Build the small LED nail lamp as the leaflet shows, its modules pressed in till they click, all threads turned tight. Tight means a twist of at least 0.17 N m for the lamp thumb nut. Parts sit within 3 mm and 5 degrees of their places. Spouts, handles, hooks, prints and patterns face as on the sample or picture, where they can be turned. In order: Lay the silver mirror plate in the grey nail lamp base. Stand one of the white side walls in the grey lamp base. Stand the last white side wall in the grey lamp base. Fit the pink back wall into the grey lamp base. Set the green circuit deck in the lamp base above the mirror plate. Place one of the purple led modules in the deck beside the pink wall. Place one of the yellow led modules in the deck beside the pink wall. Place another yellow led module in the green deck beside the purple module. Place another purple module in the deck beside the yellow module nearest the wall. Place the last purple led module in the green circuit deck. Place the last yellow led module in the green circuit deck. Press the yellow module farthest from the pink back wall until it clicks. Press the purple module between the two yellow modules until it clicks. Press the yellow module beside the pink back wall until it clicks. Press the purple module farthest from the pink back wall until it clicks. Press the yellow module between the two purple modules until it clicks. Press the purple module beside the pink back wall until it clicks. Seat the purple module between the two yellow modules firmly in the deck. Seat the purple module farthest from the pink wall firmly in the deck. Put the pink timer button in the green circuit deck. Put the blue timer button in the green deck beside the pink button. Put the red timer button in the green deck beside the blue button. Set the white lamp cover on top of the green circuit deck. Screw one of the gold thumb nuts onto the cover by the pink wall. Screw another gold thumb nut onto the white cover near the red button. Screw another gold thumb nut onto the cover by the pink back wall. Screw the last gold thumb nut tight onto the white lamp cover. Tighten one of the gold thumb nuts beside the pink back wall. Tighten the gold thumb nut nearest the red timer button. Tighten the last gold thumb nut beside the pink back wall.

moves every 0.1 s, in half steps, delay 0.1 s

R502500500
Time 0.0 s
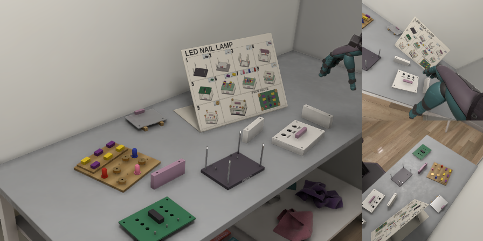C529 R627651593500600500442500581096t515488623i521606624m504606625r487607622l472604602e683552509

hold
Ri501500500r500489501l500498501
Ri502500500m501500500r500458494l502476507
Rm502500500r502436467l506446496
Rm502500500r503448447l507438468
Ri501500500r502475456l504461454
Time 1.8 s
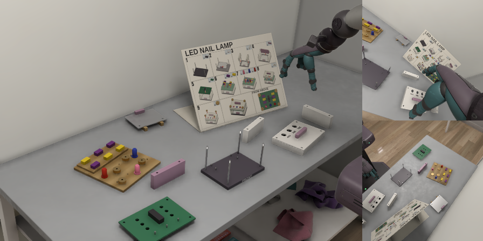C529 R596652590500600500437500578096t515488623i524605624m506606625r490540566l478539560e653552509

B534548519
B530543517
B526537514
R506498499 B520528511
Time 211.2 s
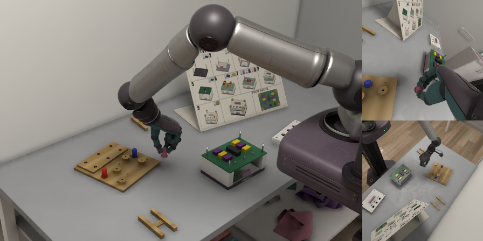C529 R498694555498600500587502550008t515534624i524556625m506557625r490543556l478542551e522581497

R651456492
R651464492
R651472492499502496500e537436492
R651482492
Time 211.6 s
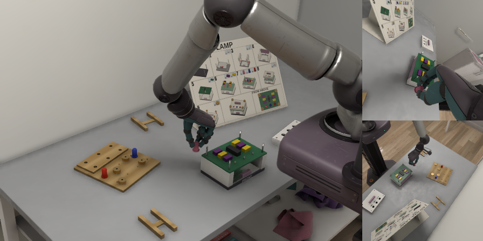C529 R519688554498600500587501550008t515534624i524556625m506557625r490543556l478542551e528566493

R639500492
R621520494500500498500
R591536496
R558544496
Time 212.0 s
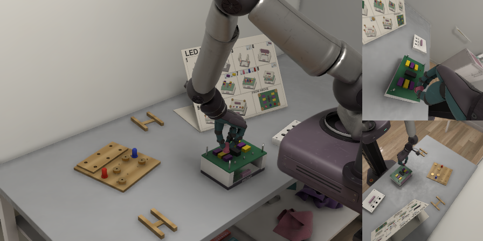C529 R543688552499600500587500549008t515534624i524556625m506557625r490543556l478542551e532560493

R530538498
hold
hold
hold
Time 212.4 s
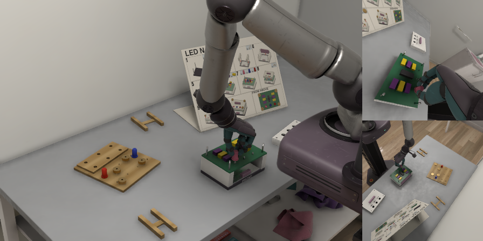C529 R548694552500600500587500549008t515534624i524556625m506557625r490543556l478542551e529564494

hold
R502504502
R502508502
R502512502
R502514500
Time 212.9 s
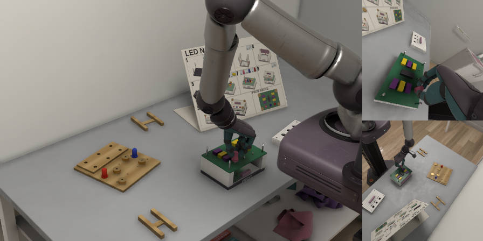C529 R548695552500600500587500549008t515534624i524556625m506557625r490543556l478542551e529565494

R504514499
R504514499
R504510499
R502506500
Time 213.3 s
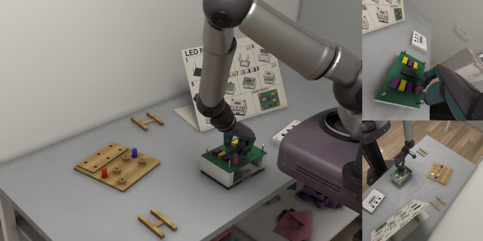C529 R548697552500600500587500549008t515534624i524556625m506557625r490543556l478542551e528568494

hold
hold
hold
Rt500506498i499497499m500497499
Rt500499500i500499500m500499500
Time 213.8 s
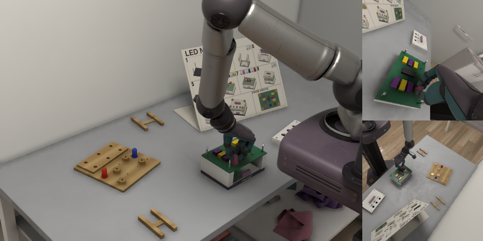C529 R548698552500600500587500549008t515534624i524556625m506557625r490543556l478542551e527568495

Rt500498500i500502500m500502500
Rt500496500i500504500m500504500
Ri500505500m500504500
Ri500503500m500503500
